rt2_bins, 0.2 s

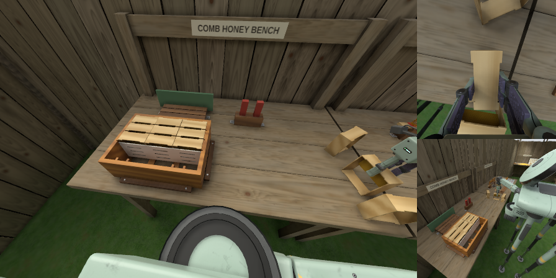R 538 -527 98, 0 0 -100, 20 -98 0, 39. Base. Head 8 49. Camera 233 11 519, 65 9 -75, 14 -99 0

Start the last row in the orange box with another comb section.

0 128 129 149 128 128 128 179 128 128 128 128 128
